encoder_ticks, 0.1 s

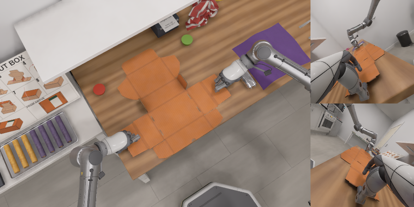R joints 35 54 -29 89 114 -73 -69, 606 -262 20, 0 34 -94, 0 94 34, 24, tips 15 22 122, 17 78 123, 7 47 80, -11 44 71. L joints 37 51 -34 94 111 -67 -63, 606 201 21, 0 -34 -94, 0 94 -34, 24, tips 15 -22 122, 17 -77 124, 7 -47 80, -11 -43 71. Torso joints 718. Base. Camera 362 193 1136, 29 -14 -95, -53 -85 -3
2443,2661,1721,3059,3350,1218,1260,24,15,22,122,17,78,123,7,47,80,-11,44,71,2472,2632,1665,3112,3314,1284,1332,24,15,-22,122,17,-77,124,7,-47,80,-11,-43,71,718,0,0,2048

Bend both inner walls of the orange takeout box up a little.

2446,2663,1722,3069,3350,1220,1271,22,15,24,122,17,78,123,7,47,80,-10,44,71,2478,2637,1668,3124,3315,1284,1348,22,15,-24,123,17,-77,124,7,-47,80,-11,-43,71,718,0,0,2048
